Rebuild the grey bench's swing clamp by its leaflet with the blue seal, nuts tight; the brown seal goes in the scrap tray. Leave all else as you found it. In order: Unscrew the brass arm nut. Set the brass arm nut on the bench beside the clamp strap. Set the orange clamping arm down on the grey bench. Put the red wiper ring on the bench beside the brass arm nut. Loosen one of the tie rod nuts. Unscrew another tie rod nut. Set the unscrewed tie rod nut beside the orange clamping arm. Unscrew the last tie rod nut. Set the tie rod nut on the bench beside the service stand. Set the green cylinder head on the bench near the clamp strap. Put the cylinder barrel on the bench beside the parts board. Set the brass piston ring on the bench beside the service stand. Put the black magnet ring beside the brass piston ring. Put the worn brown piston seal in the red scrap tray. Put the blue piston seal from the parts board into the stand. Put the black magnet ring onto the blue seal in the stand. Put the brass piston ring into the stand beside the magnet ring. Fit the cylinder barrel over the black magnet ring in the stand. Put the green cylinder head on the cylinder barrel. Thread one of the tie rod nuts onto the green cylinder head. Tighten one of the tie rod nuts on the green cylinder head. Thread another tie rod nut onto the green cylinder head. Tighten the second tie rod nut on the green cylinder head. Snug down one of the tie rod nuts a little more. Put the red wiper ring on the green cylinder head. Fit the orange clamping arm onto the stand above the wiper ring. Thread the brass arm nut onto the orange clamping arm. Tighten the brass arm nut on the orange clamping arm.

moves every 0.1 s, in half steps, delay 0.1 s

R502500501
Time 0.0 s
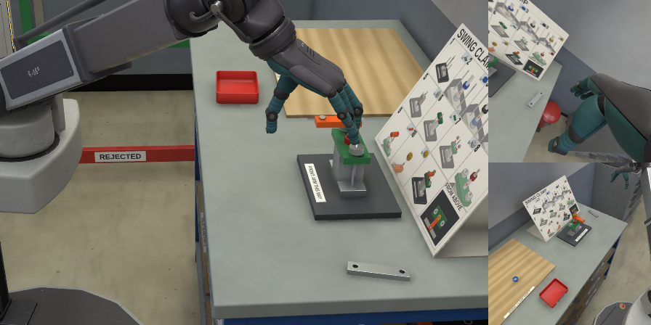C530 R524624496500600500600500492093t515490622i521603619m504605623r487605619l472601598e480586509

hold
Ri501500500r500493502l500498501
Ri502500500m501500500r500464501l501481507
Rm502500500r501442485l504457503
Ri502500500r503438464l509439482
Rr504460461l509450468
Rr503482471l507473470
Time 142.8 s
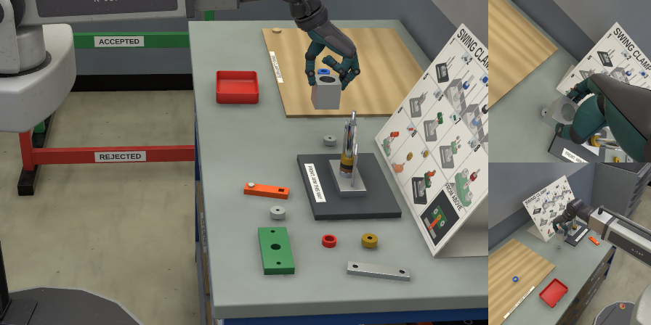C530 R543661617489599499599511508044t515516622i524575623m506575623r492528564l483531556e497608607

R487562576
R489560565
R491562548
R493554526
R498536509
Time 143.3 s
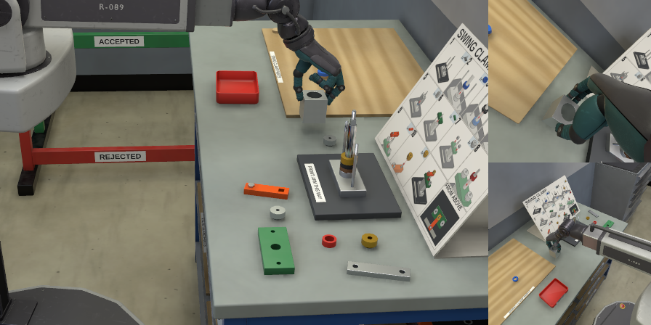C530 R540678634489599499599511508044t516516622i524575623m506575623r492528564l483531556e494622623

R501522498
R503516497
R501508498
hold
hold
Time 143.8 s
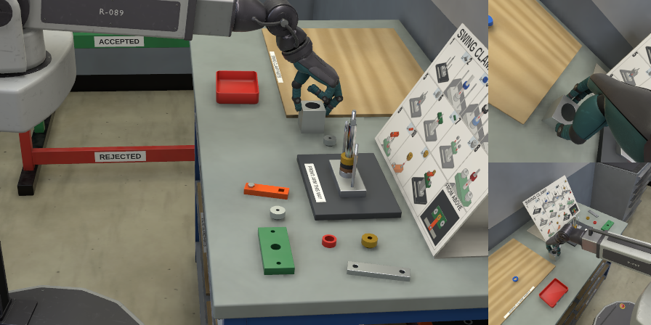C530 R540684635489599499599511508044t515516622i524575623m506575623r492528564l483531556e494628624

R501502498t501516497i499491499m500491498r500500499
Rt500499500i500499500m500499500r500501500
Ri500501500m500501500r499500500
R501498498i500501500m500501500r500500499
R500490497t500500499i500501500m500501500r500500499
R501480498i500501500m500501500
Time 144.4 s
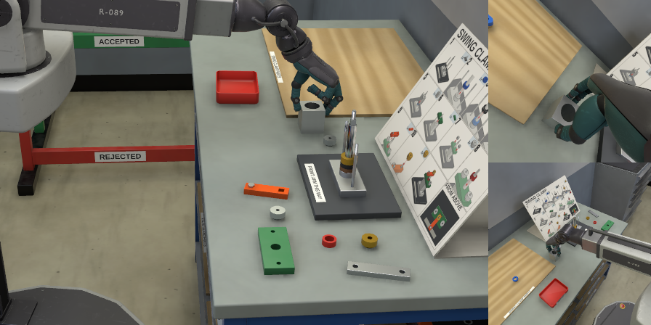C530 R540684635489599499599511508049t515513622i524577623m506577623r492528565l483531556e494627624

R503470497t500496500i500505500m500505500r500500501l500500501
R502462494500502500500t500494500i500509500m500508500r500500503l500500502
R503452484503510500500t500492500i500511500m500510500r499502509l499500509
R505444467508520499500i500509499m500509500l499501511
R510446443514536496500r500501506l500500506
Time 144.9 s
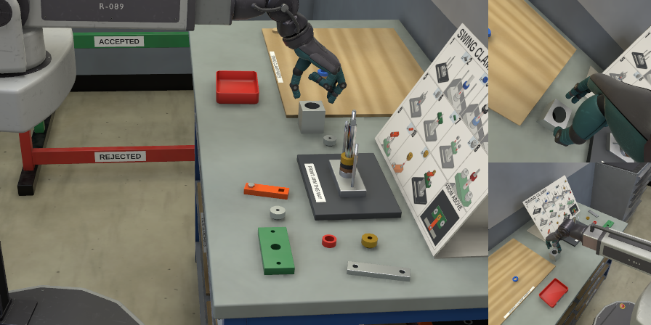C530 R540675634490599501599510505062t516508622i524585623m506584623r492529568l483531559e494621623

R514450420518550494500r500501503l500501502
R514450410521558491500r500501503l500501502
R513448405519560490500r500501503l500501505
R511450407517560486500
R511450407516562485500
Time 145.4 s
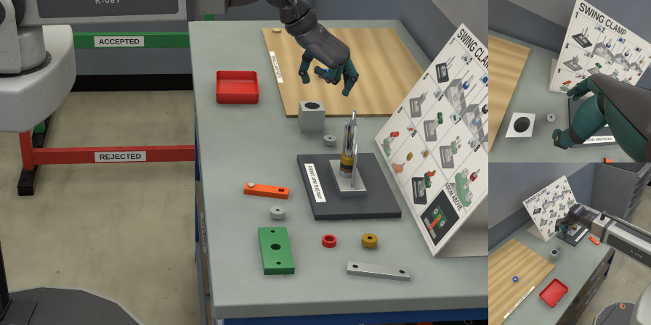C530 R544658611504597522589507456070t516505622i524590623m506590623r492531577l482532568e491609606

R512450410514562483500
R513450411511562481500
R512450413508562481500
R512452413507562480500
R511470423504556480500
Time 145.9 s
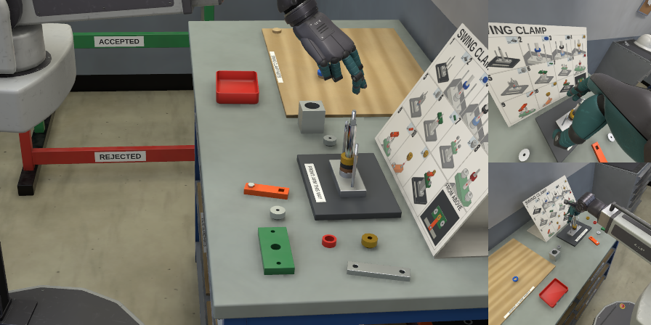C530 R548643586535591523550503413070t516505622i524590623m506590623r492531578l482532570e490601597

R511490435500548482500
R508522454499536486500
R506548471499522492500
R505548485500512497500
R502534494
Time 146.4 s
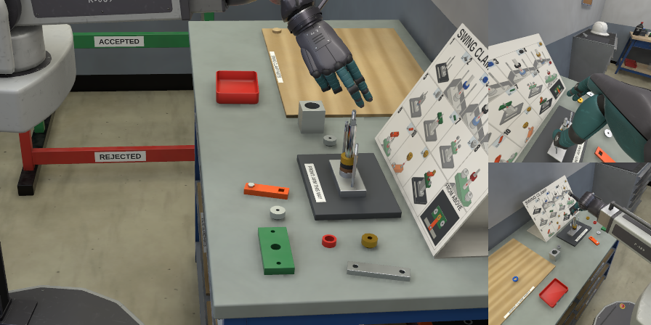C530 R551647572552585510518501402070t516505622i524590623m506590623r492531578l482532570e492609595

R501518498
hold
hold
hold
Rt499499500i499502499m500496499
R501502498t499494501i496506499m499481496
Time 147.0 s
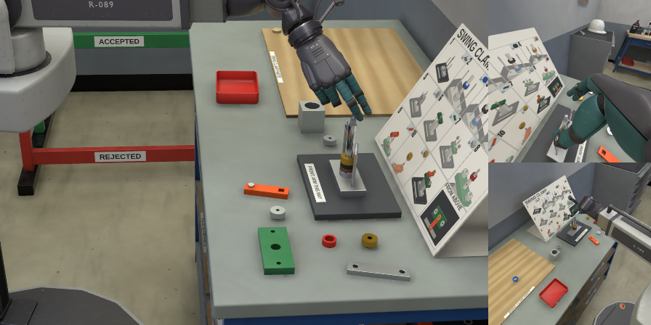C530 R551650572552585509517501401070t515505622i524590623m506589623r492531578l482532570e492610596

Rt500489501i494511497m499464486
Rt500487500i494511496m500455472
Ri495508497m501468472
Rm501482478
Rm501493489
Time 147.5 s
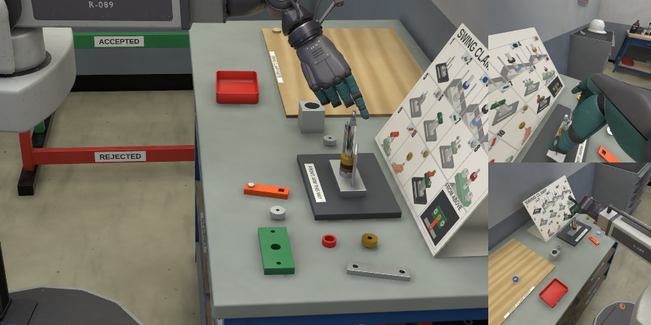C530 R551650572552585509517501401066t515491622i516603619m506541595r492531578l482532570e492610595

Rm500496494
Rt500502500i500499501
R501508498t500505500i500495502
R500516497t500508500i500492502
R500520497t500510500i500490503
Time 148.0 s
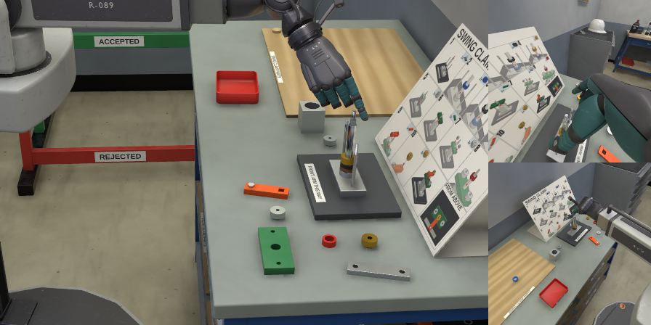C530 R551652572552585509517501401058t515495622i515599620m506536587r492531578l482532570e492612595

R501520498t500511500i500490502
R501518498t500512500
R501516498t500511500i500493501
R501516498t500509500i500492501
R501518498t500507500i500490501
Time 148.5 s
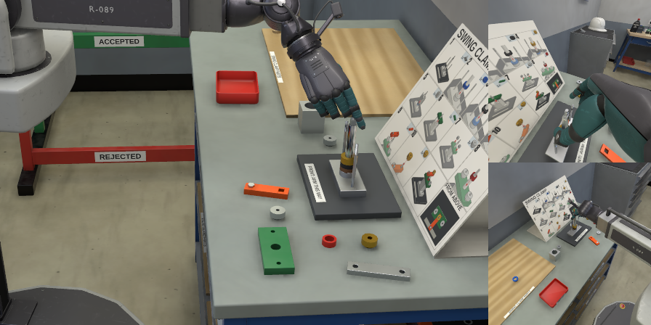C530 R551656572552585509517501401037t515510622i515588622m506536587r492531578l482532570e492615595

R501518498t500505500i500490501
R501516498497500500500t500504500
R501516498t500504500
R501518498t500499500i499501500
R501520498t500500499i499503500
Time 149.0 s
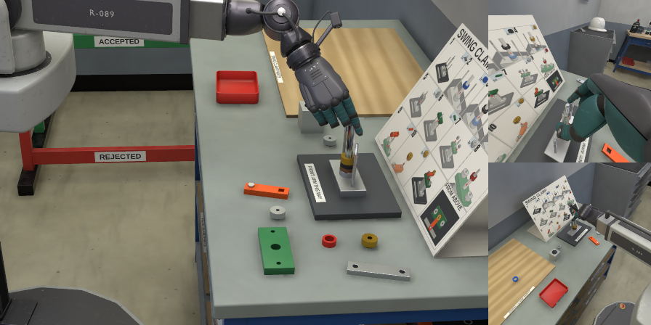C530 R551662572552585508517499401024t515517622i515577623m506536587r492531578l482532570e492620596

R501526498t500501500i499500500
R501542498t500503500i500502500
R501556498
R500556500
R500548500
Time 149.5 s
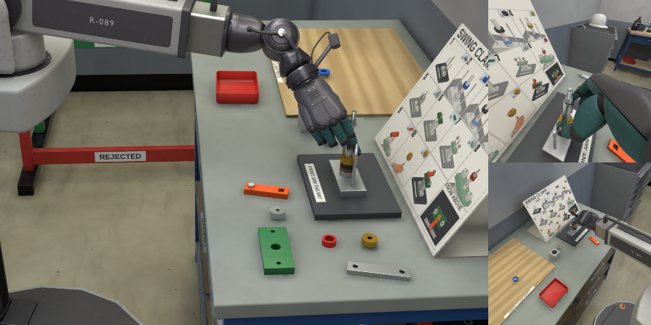C530 R551672572552585508517499401024t515519622i515579623m506536587r492531578l482532570e492627596

R500536497502500501500
R501524498i500504500
R501512498t501513497i501490500m500499498r500500498l500500499
Rt503531489i503470495m501498496r500499496l501499497
Rt506545477i506452485m501498496l501499496
